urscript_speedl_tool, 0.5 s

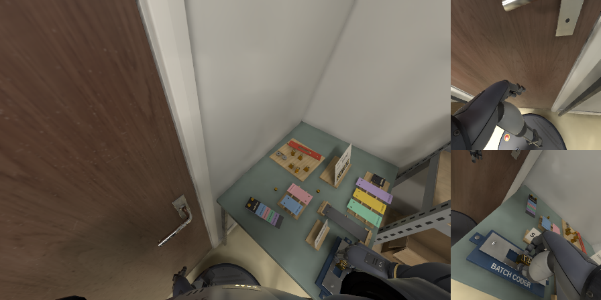R 398 656 64, 0 100 3, -68 -2 73, 9, tips 16 30 124, 16 64 125, 6 44 69, -10 41 60, -22 41 55. L -95 701 31, 29 91 31, 93 -18 -33, 96, tips 15 12 123, 21 -106 124, 4 -106 125, -13 -107 122, -28 -104 102. Base. Camera 696, 0 75 66, 100 0 0

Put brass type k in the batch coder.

speedl(in_tool([-0.058, 0.073, -0.116, 0.01, 0.01, -0.36]), a=5) # right
rq_move(227) # right
set_thumb([0.000, 0.000, 0.000]) # right
set_index([0.000, 0.000, 0.000]) # right
set_middle([0.000, 0.001, 0.005]) # right
set_ring([0.000, -0.002, 0.012]) # right
set_little([-0.001, 0.000, 0.002]) # right
speedl(in_tool([0.000, 0.000, 0.000, 0.00, 0.00, 0.00]), a=5) # left
rq_move(0) # left
set_thumb([0.000, 0.000, 0.000]) # left
set_index([0.000, 0.000, 0.000]) # left
set_middle([0.000, 0.000, 0.000]) # left
set_ring([0.000, 0.000, 0.000]) # left
set_little([0.000, 0.000, 0.000]) # left
set_base([0.000, 0.000, 0.000])
